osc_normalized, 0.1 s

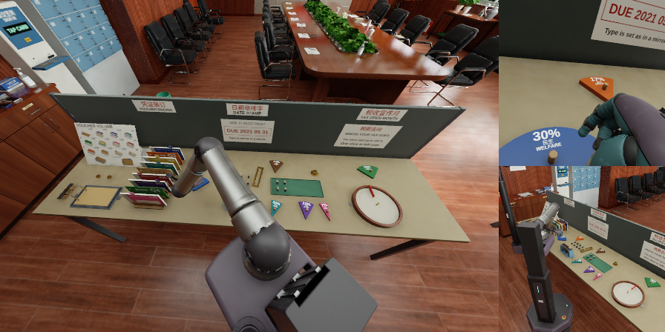R 676 16 883, 42 1 -91, 30 -94 13, 25, tips 14 19 125, 15 74 125, 6 44 74, -10 40 66, -22 39 59. Base. Head -38 51. Camera 4 107 1757, 49 -39 -78, -62 -79 0

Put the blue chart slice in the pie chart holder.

[0.003, 0.000, -0.004, 0.001, 0.004, -0.001, 0.49, 0.000, 0.000, 0.000, 0.000, 0.000, 0.000, 0.000, 0.000, 0.000, 0.000, 0.000, 0.000, 0.000, 0.000, 0.000, 0.000, 0.000, 0.000, 0.000, 0.000]
